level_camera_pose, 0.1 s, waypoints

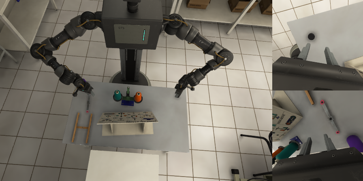R -304 1240 498, 27 96 -11, -89 30 34, 42. L 418 1289 534, 1 100 -10, -51 -8 -86, 50. Base. Camera 1388, 4 92 40, 100 -5 0
R424810374527596489411530534042 L605822384501600490449492414050 B500500500

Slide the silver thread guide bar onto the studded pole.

R416820373513596476403517517042 L610829386501600497469497405050
